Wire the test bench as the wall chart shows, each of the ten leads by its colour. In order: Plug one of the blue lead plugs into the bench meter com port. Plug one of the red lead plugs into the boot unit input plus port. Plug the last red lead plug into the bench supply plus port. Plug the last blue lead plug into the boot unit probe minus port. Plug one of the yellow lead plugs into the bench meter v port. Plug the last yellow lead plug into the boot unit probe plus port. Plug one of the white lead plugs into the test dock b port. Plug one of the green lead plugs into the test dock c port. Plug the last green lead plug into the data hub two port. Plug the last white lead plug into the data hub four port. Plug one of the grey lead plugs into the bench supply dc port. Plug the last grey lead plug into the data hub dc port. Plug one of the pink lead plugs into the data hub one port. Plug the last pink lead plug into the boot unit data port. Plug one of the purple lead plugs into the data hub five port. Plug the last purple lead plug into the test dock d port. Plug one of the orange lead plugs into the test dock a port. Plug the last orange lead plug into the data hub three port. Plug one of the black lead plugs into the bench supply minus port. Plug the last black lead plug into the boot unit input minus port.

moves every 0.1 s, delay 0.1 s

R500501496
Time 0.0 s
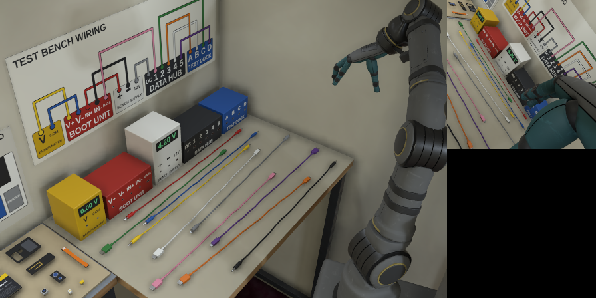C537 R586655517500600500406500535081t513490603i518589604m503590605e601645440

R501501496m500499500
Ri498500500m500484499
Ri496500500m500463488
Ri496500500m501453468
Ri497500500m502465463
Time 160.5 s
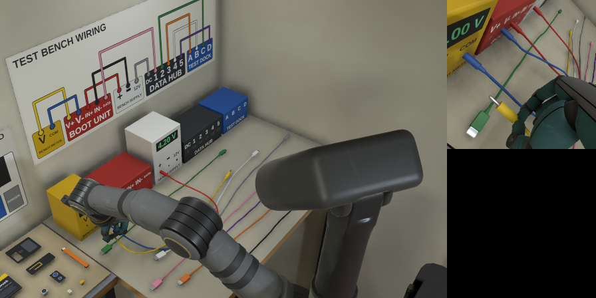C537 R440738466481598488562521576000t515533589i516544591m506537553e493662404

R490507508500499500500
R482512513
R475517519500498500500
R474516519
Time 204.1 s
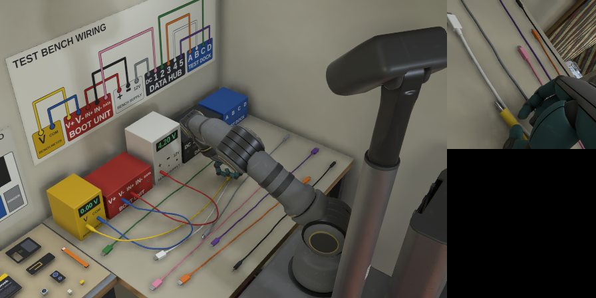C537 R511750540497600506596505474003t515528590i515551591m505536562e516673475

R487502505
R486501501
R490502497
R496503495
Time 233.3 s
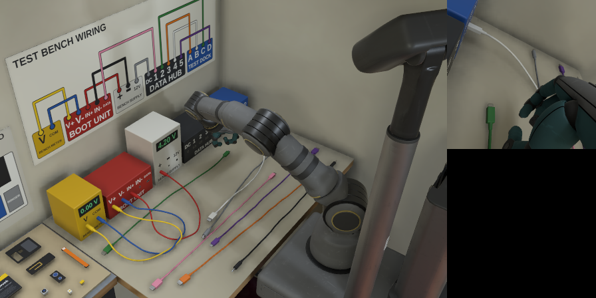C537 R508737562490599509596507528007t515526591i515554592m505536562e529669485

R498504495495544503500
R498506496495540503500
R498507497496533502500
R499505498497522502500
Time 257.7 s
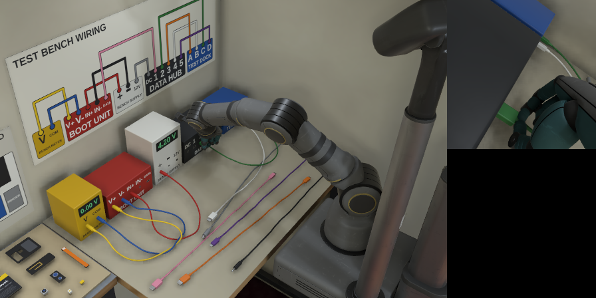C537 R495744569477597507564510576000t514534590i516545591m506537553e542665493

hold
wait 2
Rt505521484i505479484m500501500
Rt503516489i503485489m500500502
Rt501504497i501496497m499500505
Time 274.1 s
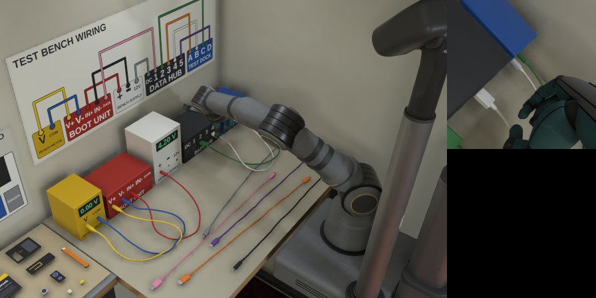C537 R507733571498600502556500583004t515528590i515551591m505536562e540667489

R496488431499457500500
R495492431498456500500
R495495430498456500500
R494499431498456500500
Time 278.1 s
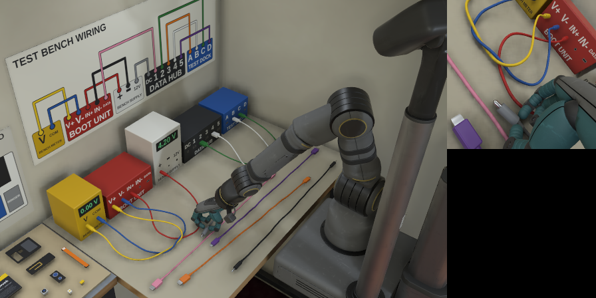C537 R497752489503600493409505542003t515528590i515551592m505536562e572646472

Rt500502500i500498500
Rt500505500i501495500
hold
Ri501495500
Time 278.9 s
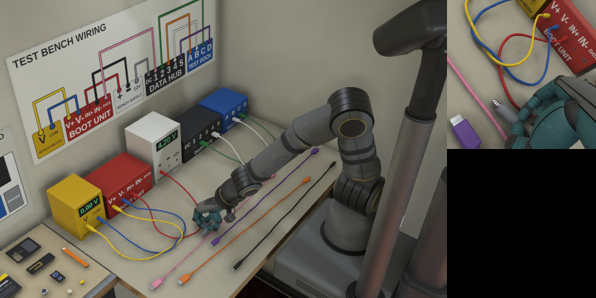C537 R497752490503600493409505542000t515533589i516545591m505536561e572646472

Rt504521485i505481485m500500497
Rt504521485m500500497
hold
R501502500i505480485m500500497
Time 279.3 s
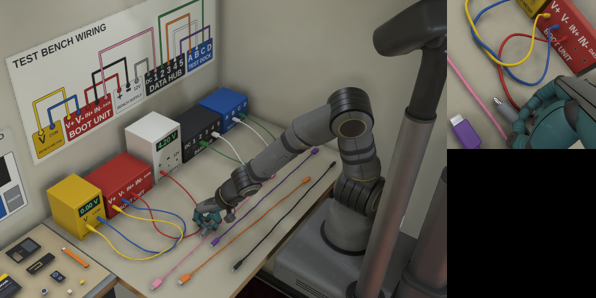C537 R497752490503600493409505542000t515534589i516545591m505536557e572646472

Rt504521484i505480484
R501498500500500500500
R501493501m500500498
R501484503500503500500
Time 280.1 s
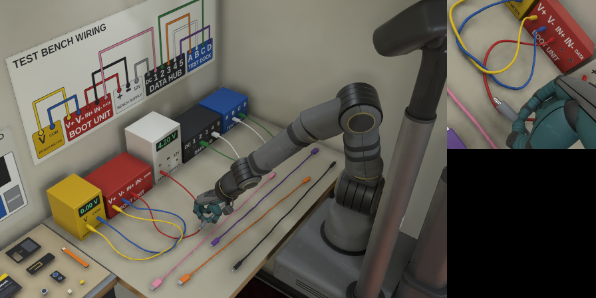C537 R497744493503600492416506553000t515534590i516545591m505537553e578644475

R497475538497542498500
R497478539497544498500
R497482540497544498500
R497485540497544498500
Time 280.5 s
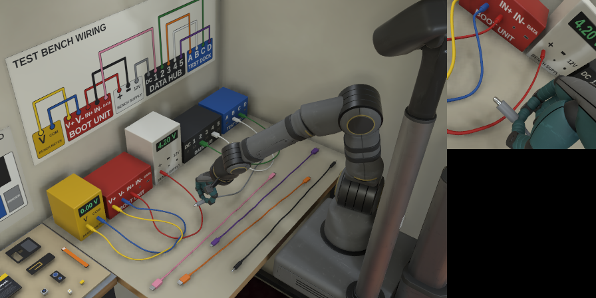C537 R496737503501599488442510581000t515534590i516545591m505537553e577645473

R497489540496544499500
R497492540496544499500
R497495539496544500500
R497499539496544500500
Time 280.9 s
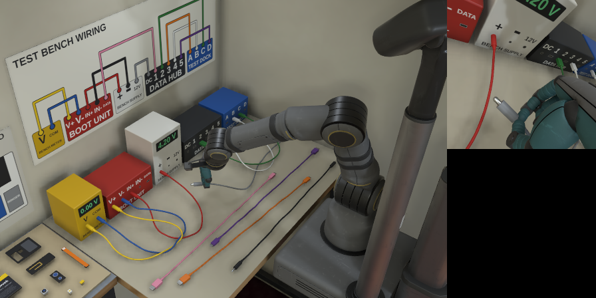C537 R495734516495599485491515599000t515534590i516545591m505537553e566650466

R498502539497544501500
R498506540497544501500
R498509539497543502500
R498510535497539502500
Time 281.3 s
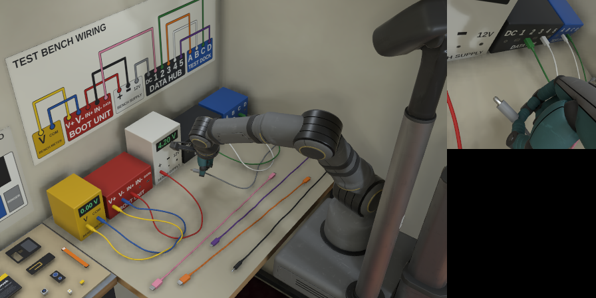C537 R494734526488598485531518593000t515534590i516545591m505537553e556655466

R499510529498532502500
R500507520498522501500
R500504512
hold
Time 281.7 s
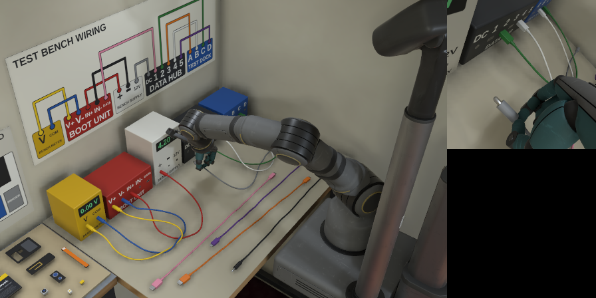C537 R493737535482598488560521577000t515534590i516545591m505537553e544663470

hold
hold
hold
R493504505499499501500
R486509511498497502500
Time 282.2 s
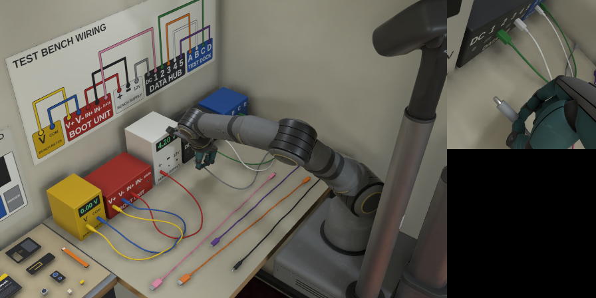C537 R492738536482598488561521576000t515534590i516545591m505537553e544664471

R476514518497495502500
R472516522496494502500
R473513520497495502500
R479509516
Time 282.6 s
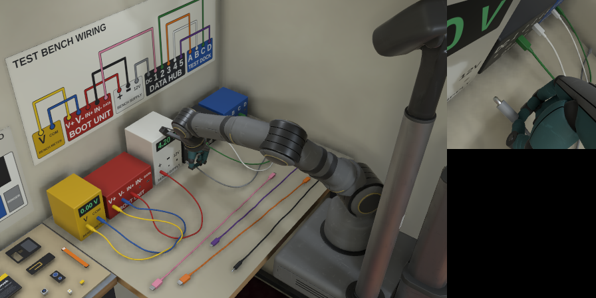C537 R485742541481597484557525578000t515534590i516545591m505537553e538669477

R485505512
R490502509
R493500507
R495499505
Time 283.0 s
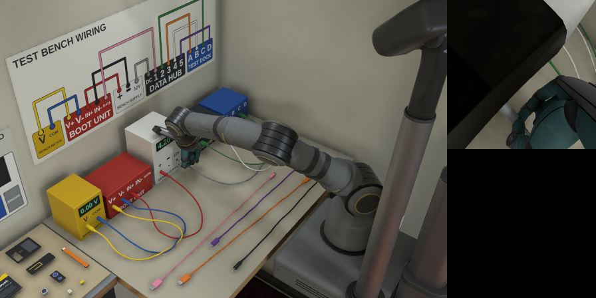C537 R481743544480597483556525579000t515534590i516545591m505537553e536672480

R496499504
R496499504
R496499504
R496499504
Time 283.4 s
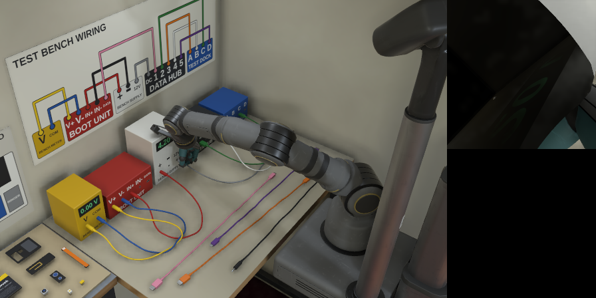C537 R480743545480596483556526579000t515534590i516545591m505537553e535673481

hold
hold
hold
hold
R496499502500504500500
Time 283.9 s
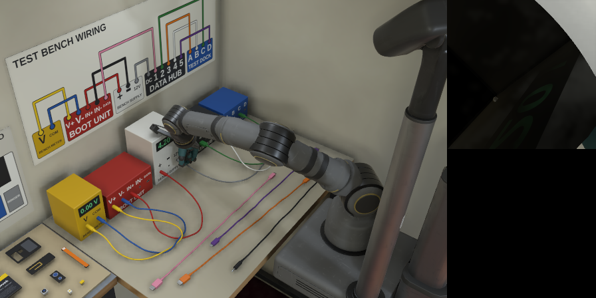C537 R479743545480596483556526579000t515534590i516545591m505537553e535674482

R494500502500507500500
R493500503500507500500
R492500504
R492499505
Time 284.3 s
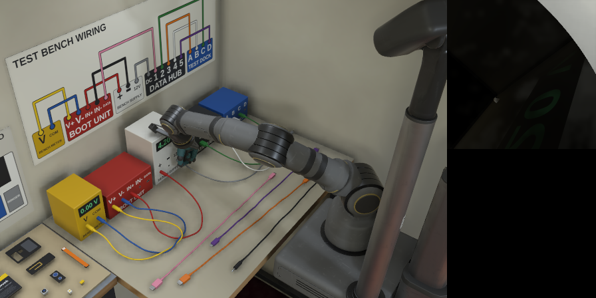C537 R478743545479597484561526575000t514534590i516545591m505537553e534675483

R492499506
R492499506500500501500
R495500504t504522483i505479482m500501499
R497500503500498501500
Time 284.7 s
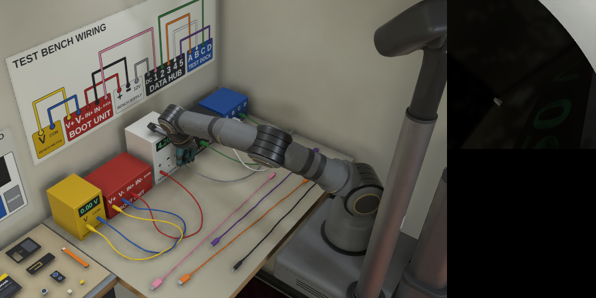C537 R477743545479596484562526575000t514534590i516545591m505537553e533676484

R500500502500496501500
R502500501500494500500
R504500500500493500500
R504500500
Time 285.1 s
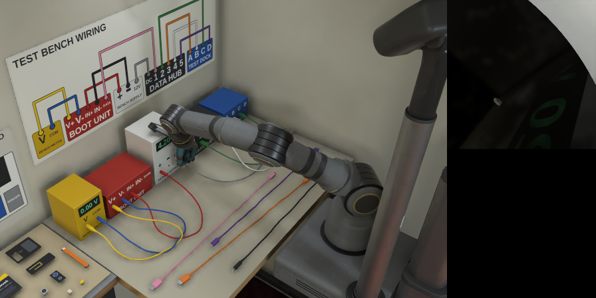C537 R478743546479596483558526577000t514534590i516545591m505538552e534675483

hold
R503499499
hold
hold
hold
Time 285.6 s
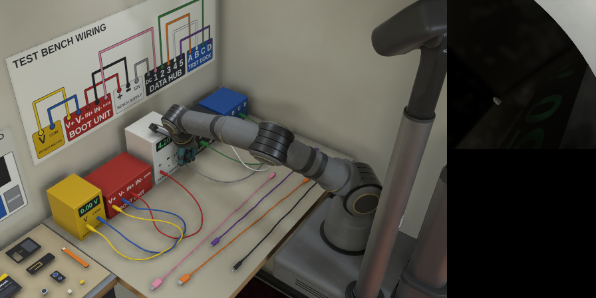C537 R478743546480596483556526579000t515534590i516545591m505538552e534674483

Rt504520485i505480484m500499501
Rt501510493i502489493m500499504
Rt500498499i500501499m500500506
Rt499494500i499506500m500499508
Rt499493500i499507500
Rt499494501
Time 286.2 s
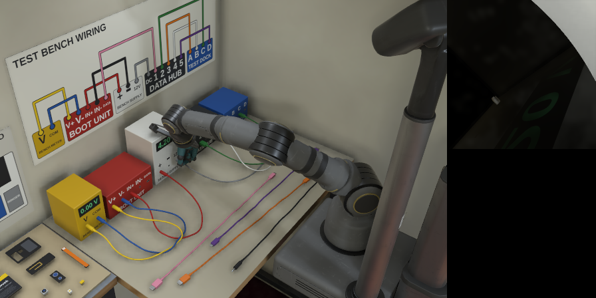C537 R479743545480596482556526579000t515531590i515548591m505537560e535674482

Rt500498501i500502501m500500502
hold
Ri500499500
R501498500
R503492499
R505483498
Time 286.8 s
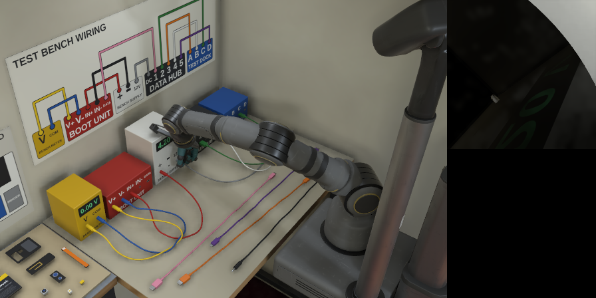C537 R479743545480596483556526579004t515527591i515551592m505536563e535673482

R516475500500503500500
R531472505501509499500
R550473512503517499500
R564477519504523498500
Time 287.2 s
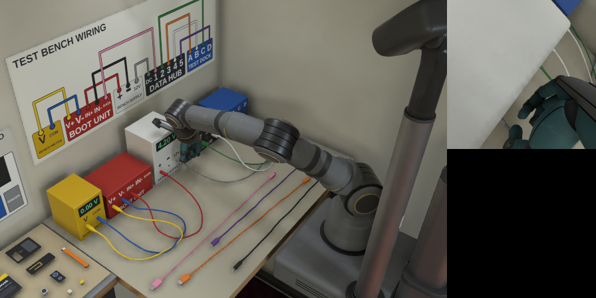C537 R482737545479596483558526577004t515527591i515551592m505536563e537670481

R574481525505528498500e518480491
R578485529505531497500
R579489533505532496500
R579492536504533496500
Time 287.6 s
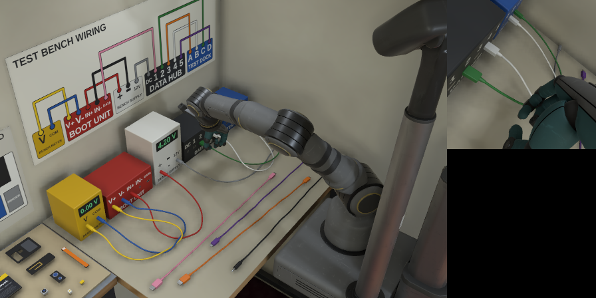C537 R502731552478597493576522561004t515527591i515551592m505536563e543663478

R578497539504534495500
R576501542504535495500
R573506544504535494500
R570510548504535494500
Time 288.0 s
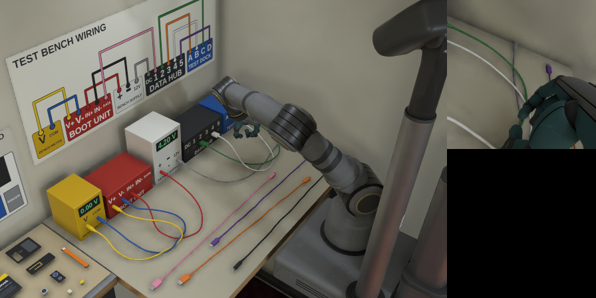C537 R529729566482598506595515527004t515527591i515551592m505536563e543663484

R567514550503535494500
R565519553503534494500
R558521551502532494500
R550521546502528495500
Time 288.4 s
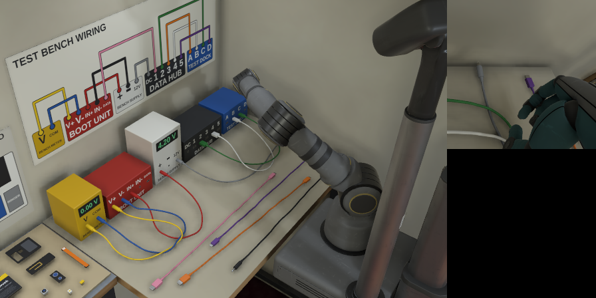C537 R549734581492599514599509491004t515527591i515551592m505536563e539671501

R536517534501521497500
R522511521
hold
hold
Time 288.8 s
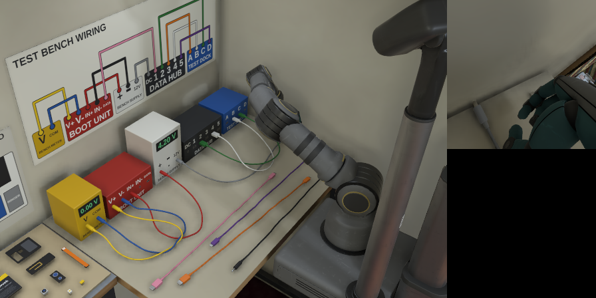C537 R560738591499599516595506471004t515527591i515551592m505536563e540678512

hold
hold
R500506503501501499500t500499500i500502500
R500513506502502499500
R500522509502502499500
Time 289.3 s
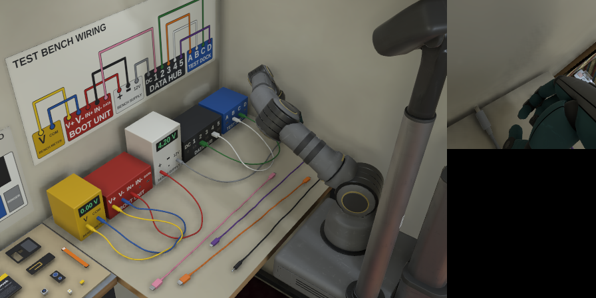C537 R561739592499599517595506469004t515527591i515552592m505536563e540678513

R500528511503502499500
R501529509502502499500
R501526506
R501520503
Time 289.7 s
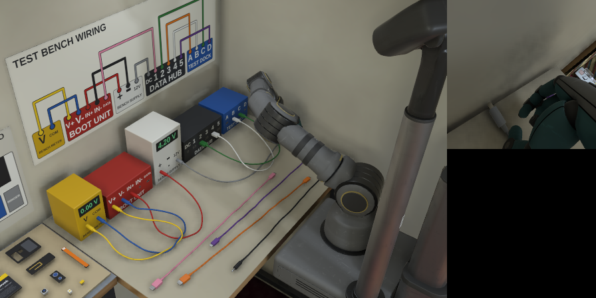C537 R561747596501598519594505467006t515527591i515553592m505536563e539684517

R500514501
R500508501
hold
hold
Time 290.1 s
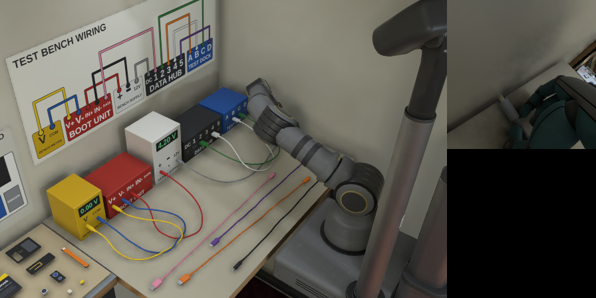C537 R561752596502598519594505466006t515527591i515553592m505536563e539686517

hold
R500500500t500503500i500497500
Rt500505500i500495500
Ri500495500
Rt500504500i500495500
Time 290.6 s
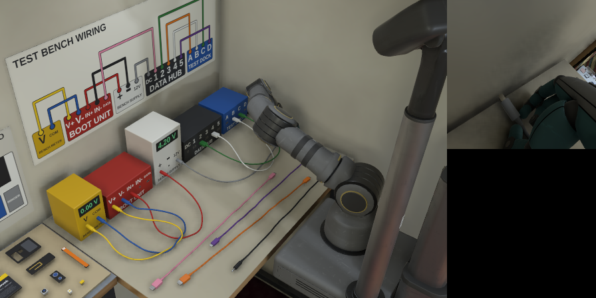C537 R561752596502598519594505466001t515530591i515550592m505536563e539686517

Rt500498500i500499500
Rt501506495i502492495m500500499
Rt503517489i504484489m500500497
Rt504523484i505480484
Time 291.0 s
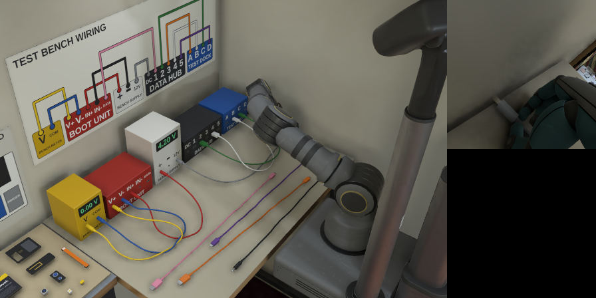C537 R561752596502598519594505466000t515531590i516547591m505536562e539686517

Rm500500497
Ri504482486m500500497
Ri504481486
R500500500m500500497
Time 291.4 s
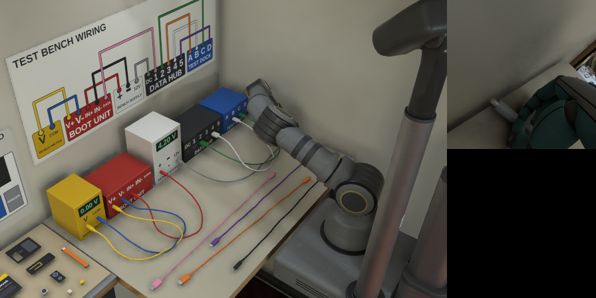C537 R561752596502598519594505466000t515534589i516545590m505537559e539686517

hold
R498496498
R497491495t504521484i505480484m500500498
R498482490
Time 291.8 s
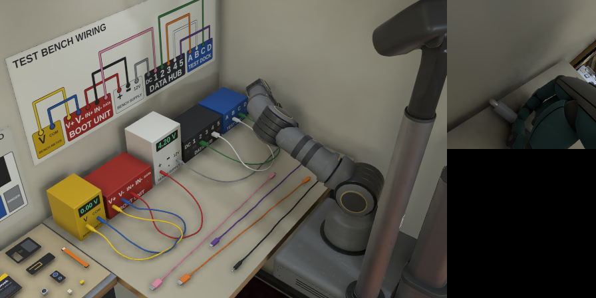C537 R561752596502598519594505466000t515534590i516545590m505537556e539686517

R502475482500498500500
R513473466500495501500t504522484i505480484m500501498e495470462
R524474449500491501500
R528476433499487502500
